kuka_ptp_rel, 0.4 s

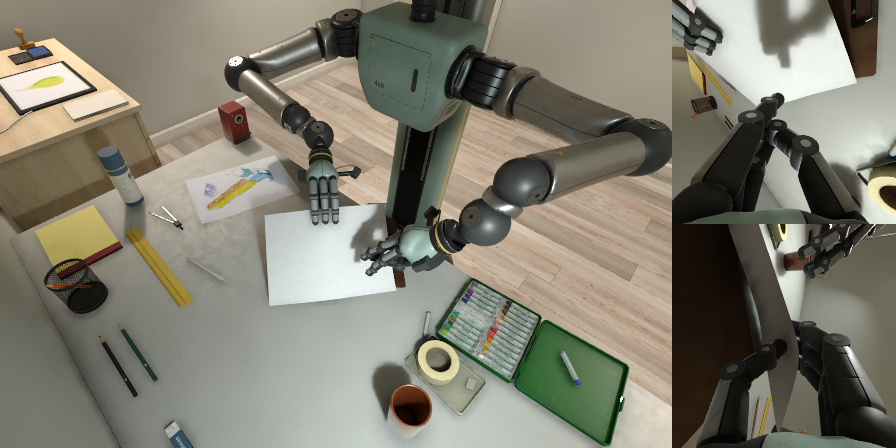R joints 76 31 -93 121 -10 -43 86, 545 136 127, 61 71 -34, 22 26 94, 0, tips 0 -6 143, 23 8 147, 0 11 146, -23 8 147. L joints 110 75 -104 102 -59 28 62, 557 314 132, 27 -58 -77, -32 70 -64, 0, tips 0 -24 137, 23 -9 155, 0 -33 157, -23 -9 156. Torso joints 548. Camera 941 553 722, -49 -48 -73, -70 72 0

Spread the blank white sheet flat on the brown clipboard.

R: PTP_REL {A1 -2.60, A2 0.71, A3 -1.15, A4 3.10, A5 -0.91, A6 -6.36, A7 1.00}
R: GRIP(0.5)
L: PTP_REL {A1 -2.81, A2 -1.09, A3 0.41, A4 3.06, A5 3.64, A6 -3.20, A7 3.41}
L: SET_thumb({thumb_x 0.0, thumb_y 1.2, thumb_z 1.1})
L: SET_middle({middle_x 0.0, middle_y 0.3, middle_z -1.0})
